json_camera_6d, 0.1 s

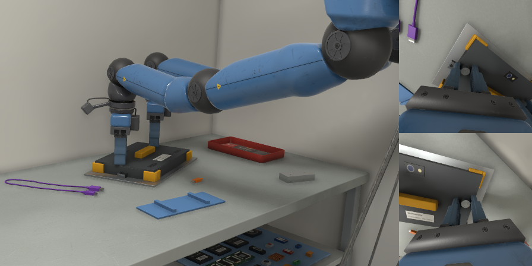R -133 25 1716, -6 97 22, -7 -22 97, 28. L -206 65 1522, -6 97 22, -7 -23 97, 27. Base. Camera 1317, 6 -97 -22
{"right": {"position": [-0.133, 0.025, 1.716], "rotation": [-0.996, -0.041, -0.078, -0.067, -0.222, 0.973], "gripper": 0.028}, "left": {"position": [-0.206, 0.065, 1.522], "rotation": [-0.996, -0.040, -0.080, -0.069, -0.225, 0.972], "gripper": 0.027}, "base": [0.000, 0.000, 0.000]}

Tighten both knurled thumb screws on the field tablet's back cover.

{"right": {"position": [-0.134, 0.023, 1.716], "rotation": [-0.967, 0.001, -0.254, -0.248, -0.226, 0.942], "gripper": 0.033}, "left": {"position": [-0.206, 0.064, 1.522], "rotation": [-0.964, 0.004, -0.264, -0.258, -0.229, 0.939], "gripper": 0.033}, "base": [0.000, 0.000, 0.001]}
